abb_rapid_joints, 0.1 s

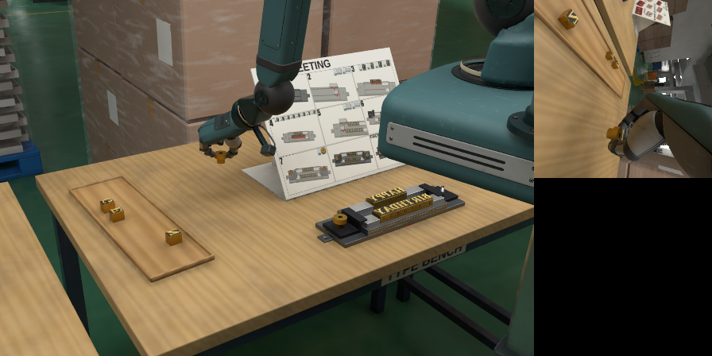R joints -1 62 110 -43 -53, 629 -4 958, 41 -47 -78, 75 66 0, 13, tips 16 27 124, 15 65 126, 7 45 63. Torso joints 864. Base. Camera -217 787 1450, 60 -67 -43, -74 -67 1
MoveAbsJ [-1.4,61.9,109.7,-43.4,-53.0], vmax, fine, tool0;
g_MoveTo 13.0;
Set_thumb [15.6,27.0,124.2];
Set_index [14.9,65.0,125.6];
Set_middle [6.8,45.0,63.3];
Set_torso [864.4];
Set_base [0.0,0.0,0.0];

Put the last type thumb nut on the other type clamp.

MoveAbsJ [-0.1,60.0,121.4,-53.1,-53.1], vmax, fine, tool0;
g_MoveTo 0.0;
Set_thumb [15.1,33.9,122.6];
Set_index [16.0,57.7,124.0];
Set_middle [6.8,45.0,62.3];
